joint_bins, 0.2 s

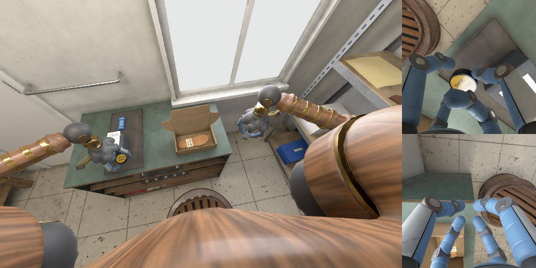R joints 88 70 -104 138 66 -96 -84, 422 -356 171, 0 0 -100, -72 70 0, 28, tips 0 -24 179, 24 0 179, 0 24 179, -24 0 179. L joints 81 82 -116 129 66 -76 -37, 456 377 110, 0 0 -100, 1 100 0, 51, tips 0 20 179, 47 0 179, -3 -51 187, 26 0 114. Torso joints 374. Base. Camera 99 -14 841, 49 -11 -87, -22 -98 0

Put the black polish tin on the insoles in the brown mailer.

128 128 128 128 128 128 128 36 128 128 128 128 128 128 128 128 128 128 128 128 119 129 135 134 132 121 134 48 128 128 128 128 128 128 128 128 128 128 128 128 128 128 128 128
